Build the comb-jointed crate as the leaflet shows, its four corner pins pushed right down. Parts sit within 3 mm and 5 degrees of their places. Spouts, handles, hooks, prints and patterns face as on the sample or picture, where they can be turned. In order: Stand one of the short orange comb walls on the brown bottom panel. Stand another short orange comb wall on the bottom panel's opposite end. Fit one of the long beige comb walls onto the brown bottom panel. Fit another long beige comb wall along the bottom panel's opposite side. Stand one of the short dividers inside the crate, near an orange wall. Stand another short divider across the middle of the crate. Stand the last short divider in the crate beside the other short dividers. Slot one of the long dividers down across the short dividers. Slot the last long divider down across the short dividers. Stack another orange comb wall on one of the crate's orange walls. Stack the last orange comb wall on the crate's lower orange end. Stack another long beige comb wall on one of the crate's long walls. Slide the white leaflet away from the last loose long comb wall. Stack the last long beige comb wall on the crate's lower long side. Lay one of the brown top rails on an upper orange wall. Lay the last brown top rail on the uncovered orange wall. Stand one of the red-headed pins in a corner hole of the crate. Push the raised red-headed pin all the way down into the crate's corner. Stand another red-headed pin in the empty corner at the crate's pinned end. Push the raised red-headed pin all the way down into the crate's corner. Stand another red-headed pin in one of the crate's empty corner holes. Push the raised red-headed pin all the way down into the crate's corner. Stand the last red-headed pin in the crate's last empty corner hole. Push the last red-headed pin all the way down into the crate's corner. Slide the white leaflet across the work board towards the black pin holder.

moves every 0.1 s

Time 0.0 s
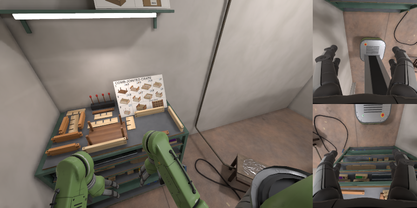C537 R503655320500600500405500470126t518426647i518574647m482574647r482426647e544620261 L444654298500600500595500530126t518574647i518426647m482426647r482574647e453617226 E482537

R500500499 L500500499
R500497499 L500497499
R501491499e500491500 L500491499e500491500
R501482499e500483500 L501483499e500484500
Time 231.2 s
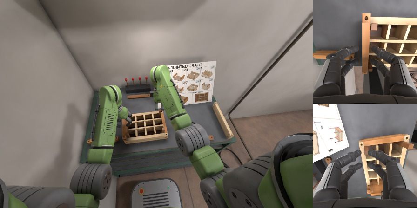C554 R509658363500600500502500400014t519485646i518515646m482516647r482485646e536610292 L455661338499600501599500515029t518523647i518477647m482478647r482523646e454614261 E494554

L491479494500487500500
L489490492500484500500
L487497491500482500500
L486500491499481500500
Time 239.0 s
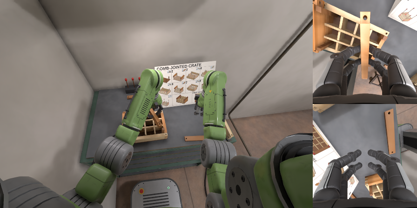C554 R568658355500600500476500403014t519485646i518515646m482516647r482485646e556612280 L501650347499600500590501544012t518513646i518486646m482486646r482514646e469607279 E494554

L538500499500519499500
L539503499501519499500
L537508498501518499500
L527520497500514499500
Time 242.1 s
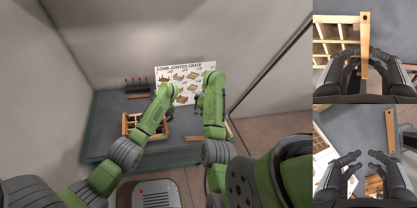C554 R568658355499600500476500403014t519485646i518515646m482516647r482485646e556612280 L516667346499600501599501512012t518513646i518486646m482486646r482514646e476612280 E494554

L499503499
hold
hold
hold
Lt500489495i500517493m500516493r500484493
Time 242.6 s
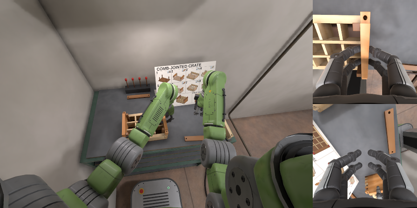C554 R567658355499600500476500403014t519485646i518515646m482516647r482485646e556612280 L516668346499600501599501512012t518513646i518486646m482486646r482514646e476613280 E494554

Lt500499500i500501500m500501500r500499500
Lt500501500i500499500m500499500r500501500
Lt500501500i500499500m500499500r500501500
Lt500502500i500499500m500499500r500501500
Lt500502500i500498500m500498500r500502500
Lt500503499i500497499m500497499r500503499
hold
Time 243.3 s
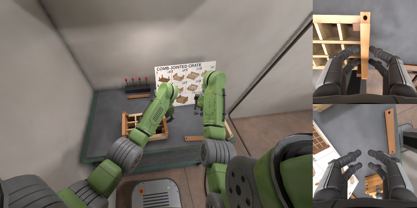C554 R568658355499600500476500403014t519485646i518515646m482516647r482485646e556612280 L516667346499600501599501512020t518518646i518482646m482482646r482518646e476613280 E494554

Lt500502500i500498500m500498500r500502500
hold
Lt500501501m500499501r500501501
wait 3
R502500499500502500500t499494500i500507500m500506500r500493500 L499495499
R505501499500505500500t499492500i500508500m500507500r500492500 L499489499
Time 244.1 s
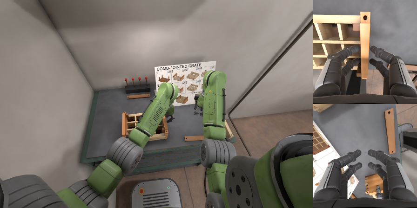C554 R568658355499600500475500403017t519483646i518516646m482517647r482484646e556612280 L516667346499600501599501512024t518520647i518480646m482480647r482520646e476613280 E494554

R510502500500508499500 L499482499
R515504501500512499500 L499478498
R520506502500515500500 L499476499
R523506503500517500500m500501500 L499478499
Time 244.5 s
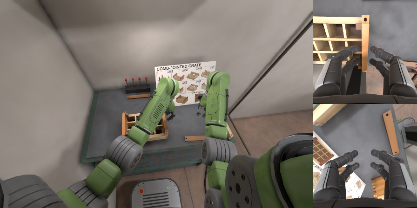C554 R574660356500600500459500409030t518477646i518523646m482522647r482477646e558614282 L516659346499600501599501512024t518520647i518480646m482480647r482520646e477609281 E494554

R524506503500518500500 L499485499
R523507503501518500500
R523507502501518499500
R523506502500518499500
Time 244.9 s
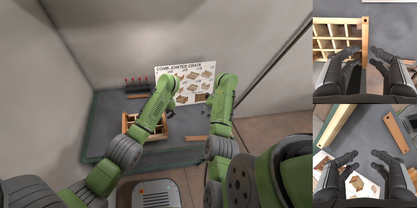C554 R584663357499600500437500422030t518477646i518523646m482523647r482477646e561616285 L516655346499600501599501512024t518520647i518480646m482480647r482520646e477607281 E494554

R524506502500519500500
R524507503500519500500
R523507503501518499500
R523507502501518499500
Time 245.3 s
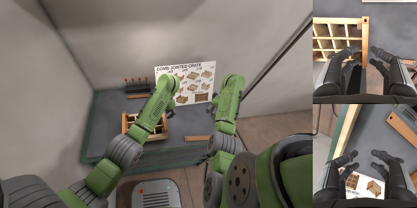C554 R595667359500600500418500443030t518477646i518523646m482523647r482477646e566617288 L516655346499600501599501512024t518520647i518480646m482480647r482520646e477607281 E494554

R524506502500518499500
R524506502500518500500
R524506503501518500500
R523507503501518499500
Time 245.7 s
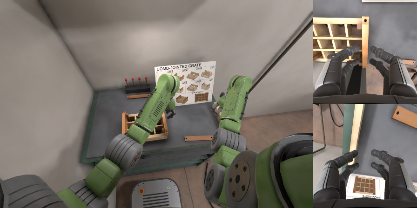C554 R606670360499600500406499466030t518477646i518523646m482523647r482477646e571617292 L516655346499600501599501512024t518520647i518480646m482480647r482520646e477607281 E494554

R520506502500516499500
R517505501500513500500
R512502501501510500500
R507501500501506499500
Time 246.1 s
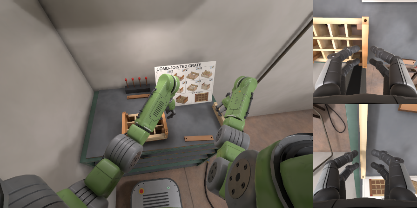C554 R613673362499600500401499486030t518477646i518523646m482523647r482477646e575617294 L516655346499600501599501512024t518520647i518480646m482480647r482520646e476607281 E494554

R503500499500503499500
hold
hold
hold
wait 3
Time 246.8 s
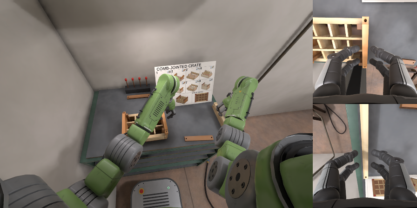C554 R614673362500600500401500489030t518477646i518523646m482523647r482477646e576617295 L516655346499600501599501512024t518520647i518480646m482480647r482520646e476607281 E494554

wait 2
R499504498
R499511498
R498516498
R498517499
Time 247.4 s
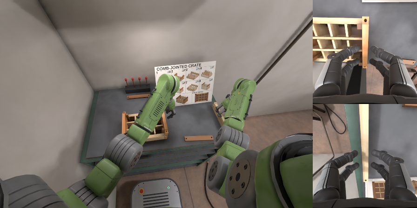C554 R614676362500600500401500489030t518477646i518523646m482523647r482477646e575619294 L516655346499600501599501512024t518520647i518480646m482480647r482520646e477607281 E494554

R499514499
R499510499
R499505498
hold
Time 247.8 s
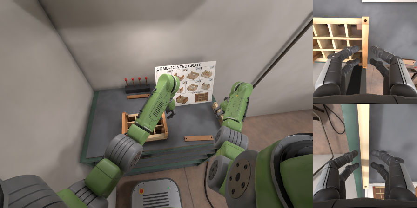C554 R614682362500600500401500489030t518477646i518523646m482523647r482477646e575620294 L516655346499600501599501512024t518520647i518480646m482480647r482520646e476607281 E494554

hold
hold
R499499499t500504500i500496500m500494500r500505500
hold
Rt500504500i500496500r500505500
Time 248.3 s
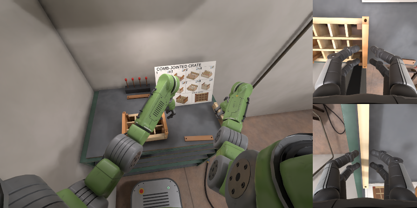C554 R614682362500600500401500489025t518480646i518520646m482519647r482480647e575620294 L516655346499600501599501512024t518520647i518480646m482480647r482520646e476607281 E494554

Rt500504500i500496500m500494499r500505500
Rt500504500i500496500m500494499r500505500
Rt500504500i500496500m500495500r500505500
Rt500504500i500496500m500501500r500500499
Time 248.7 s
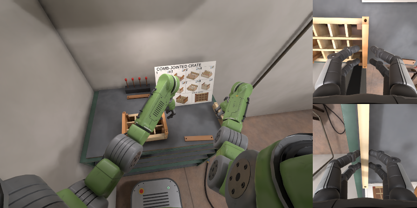C554 R614682362500600500401500489016t518484646i518516646m482515647r482484647e575620294 L516655346499600501599501512024t518520647i518480646m482480647r482520646e476607281 E494554

Rt500499500i500500501m500499499r500502499
Rt500507497i500488495m500486494r500514495
Rt500516493i500476489m500474488r500525489
Rt500522489i500469482m500467482r500532482
Ri500471484r500532483
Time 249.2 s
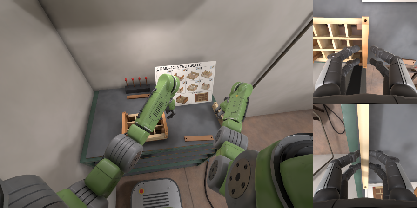C554 R614682362500600500401500489013t518486646i518514646m482514646r482486646e575620294 L516655346499600501599501512024t518520647i518480646m482480647r482520646e476607281 E494554

Rm500469483
Rr500531483
Ri500471484
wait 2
R497492499 L494497500
R493485498500502500500 L486495501500499500500
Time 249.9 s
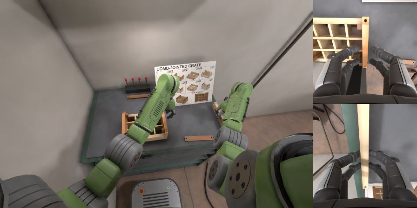C554 R614681362500600500401500489012t518486645i518514646m482514646r482486646e575620294 L515655346499600501599501512024t518520647i518480646m482480647r482520646e476607281 E494554

R483478497500506500500 L475492503500497499500
R470474495500510500500 L466489504500496499500
R457473494500514500500 L457486506500495500500
R449476493500517500500 L451485507500494500500
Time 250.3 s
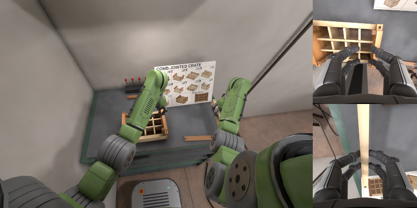C554 R605673361500600501400500499012t518486645i518514646m482514646r482486646e569621290 L504651348500600501599500517024t518520647i518480646m482480647r482520646e470605280 E494554

R446479492499518501500e478499489 L449484508500494500500e490497501
R446480492499518501500e489498495 L449483508500494501500e482490503
R446480491500519501500 L449483509500494501500
R446481489500519501500 L450484508499494500500
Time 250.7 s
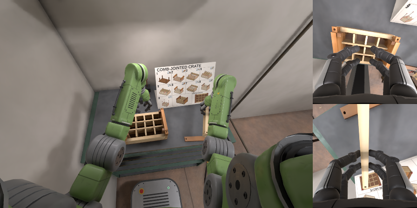C554 R584666358500600501403500525012t518486645i518514646m482514646r482486646e561623285 L484646353500600501597500525024t518520647i518480646m482480647r482520646e463603280 E494554

R446481486499518501500 L449484507499493500500
R447480485499518500500 L449483508500493500500
R447481484499518500500 L449484508500494501500
R447482483500518501500 L450484508500494501500
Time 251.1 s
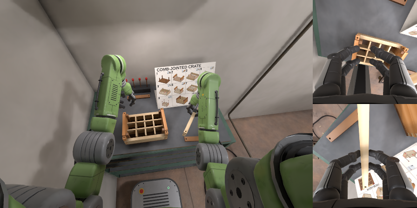C554 R559657352501600501415500553012t518486645i518514646m482514646r482486646e553622279 L460639357500600500593500536024t518520647i518480646m482480647r482520646e455598283 E494554

R449484482500518501500 L455486507500495500500
R450487480499517501500 L462487506501496500500
R449491477499518501500 L473490503500497501500
R449494475499518501500 L483494501500497501500
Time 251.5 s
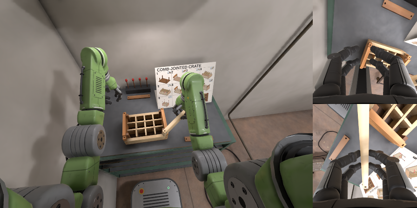C554 R537652344501600501431500573012t518486645i518514646m482514646r482486646e548617273 L444634360500600500591500541024t518520647i518480646m482480647r482520646e449593286 E494554

R449497474500518501500 L492496500
R449499473500518501500
R450499472499517501500
R451499472499517501500 L501500499
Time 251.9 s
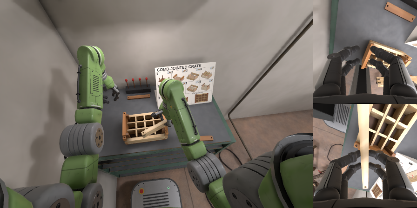C554 R516651334501600501452500588012t518486645i518514646m482514646r482486646e544616267 L441633361500600500590500543024t518520647i518480646m482480647r482520646e449592287 E494554

R451499471500517501500
R452500470500517501500
R457502472500515501500
R465506477499512501500
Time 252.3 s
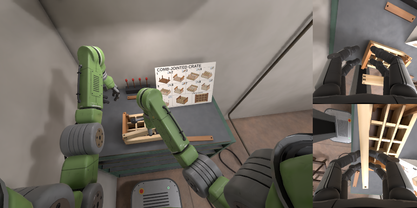C554 R496651322501600501475499597012t518486645i518514646m482514646r482486646e540617265 L441633361500600500590500543024t518520647i518480646m482480647r482520646e449592287 E494554

R478510486499508501500e495507500
R491512493e499507500
R498509498e501505500
R501503499500500501500e501502500
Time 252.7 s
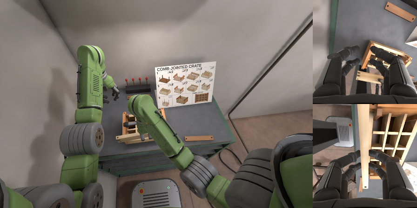C554 R490654319500600500482500598012t518486645i518514646m482514646r482486646e539618265 L441632361500600500590500543024t518520647i518480646m482480647r482520646e449592287 E494554

Re501500501
hold
hold
hold
R501500499i500470483r500530484 L502499499
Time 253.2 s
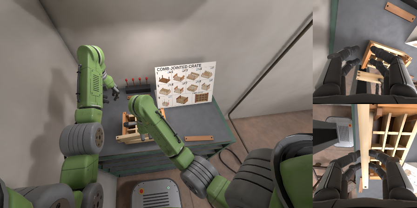C554 R490655319500600500482500598012t518486645i518514646m482514646r482486646e539618265 L441632361500600500590500543024t518520647i518480646m482480647r482520646e449592287 E494554

hold
L502499499
hold
R501499499
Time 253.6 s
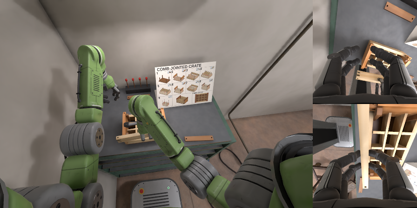C554 R490655319500600500482500598012t518486645i518514646m482514646r482486646e539619265 L442632361500600500590500543024t518520647i518480646m482480647r482520646e449592287 E494554

hold
hold
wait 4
R500506499
R499514499
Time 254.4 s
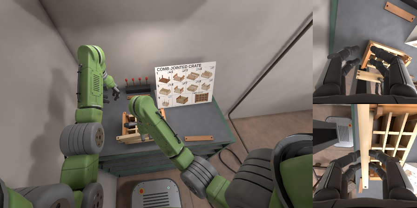C554 R490657319500600500482500598012t518486645i518514646m482514646r482486646e539619265 L442632361500600500590500543024t518520647i518480646m482480647r482520646e449592287 E494554

R499520499
R500522498
R501519498
R501515499
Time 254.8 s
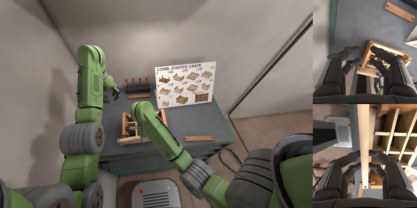C554 R490666318500600500482500598012t518486645i518514646m482514646r482486646e540625264 L442632361500600500590500543024t518520647i518480646m482480647r482520646e449592287 E494554

R501511500
R501508500
R502504499
R504501499
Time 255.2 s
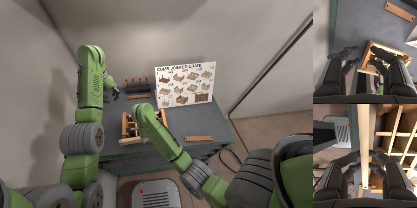C554 R490668319500600500482500598012t518486645i518514646m482514646r482486646e540628264 L442632361500600500590500543024t518520647i518480646m482480647r482520646e449592287 E494554

R508500500
R512500501
R513500501500499500500
R512500501
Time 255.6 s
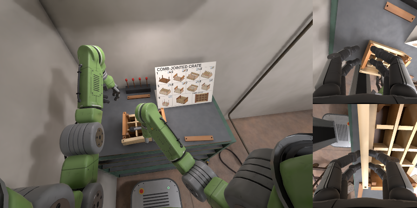C554 R495668320500600500481500598012t518486645i518514646m482514646r482486646e542628263 L442632361500600500590500543024t518520647i518480646m482480647r482520646e449592287 E494554

R508500502
R503500502500501499500
R500500503
R499500505500502500500
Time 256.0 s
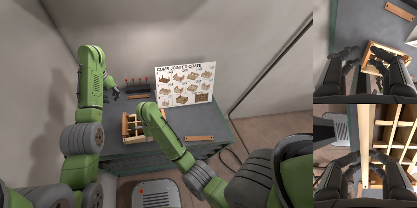C554 R496668321501600500482500598012t518486645i518514646m482514646r482486646e542627263 L442632361500600500590500543024t518520647i518480646m482480647r482520646e449592287 E494554

R500500507501503500500
R500499507501503500500
R500498505500503499500
R499497502500502499500e497494503 Le500501501
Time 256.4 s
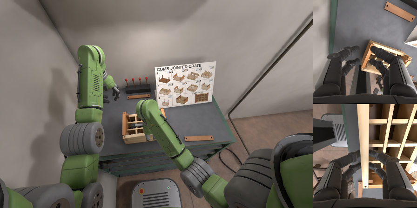C554 R496668324502600500486500599012t518486645i518514646m482513646r482486646e541627265 L442632361500600500590500543024t518520647i518480646m482480647r482520646e449592287 E494554

R498497500501501499500
hold
R499499499
R499500499500500501500
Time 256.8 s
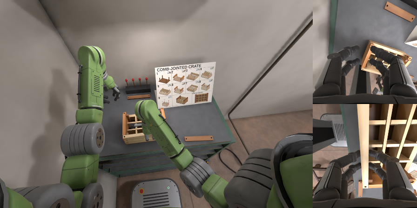C554 R495669324502600501487500599012t518486645i518514646m482513646r482486646e540627265 L442633361500600500590500543024t518520647i518480646m482480647r482520646e449593287 E494554

R500501499500500502500
R501501499500500502500
hold
hold
Rt501516493i500477488m500476489r500523490
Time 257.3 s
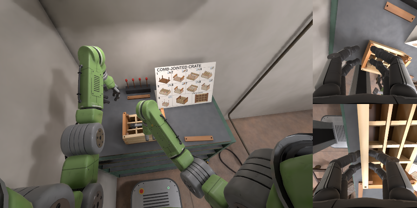C554 R495669324500600500487500599012t518486645i518514646m482514646r482486646e541627265 L442633361500600500590500543024t518520647i518480646m482480647r482520646e449593287 E494554

Rt500505498i500492497m500491497r500508497
Rt500499500i500501500m500501500r500499500
Rt500499500i500501500r500499500
R501500499t500499500i500501500m500501500r500499500
Rt500498500i500501500m500502500r500498500
Rt500498500i500502500
hold
Ri500502500m500503500r500498500
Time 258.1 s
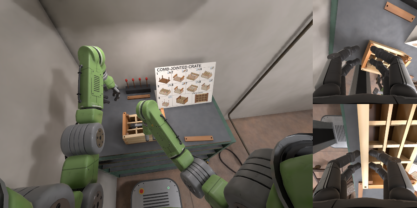C554 R495669324500600500487500599020t518482646i518518646m482517646r482482646e541628265 L442633361500600500590500543024t518520647i518480646m482480647r482520646e449593287 E494554

Rt500499500i500502500r500498500
Rt500498500i500502500
hold
Rm500501500r500499500
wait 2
R500493499t500500501 L507499499500502500500
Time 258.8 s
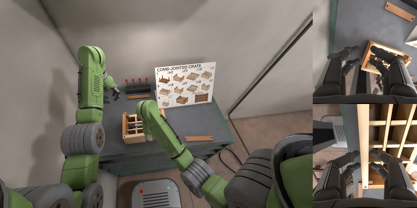C554 R495669324500600500487500599024t518480646i518520646m482520647r482480647e541628265 L442633361500600500590500543024t518520647i518480646m482480647r482520646e449593287 E494554

R502485500 L515499499500504500500
R508476505500503500500 L527499499500506500500
R518472511500506500500 L537499500500508500500
R530476519500511500500 L547499499500511500500
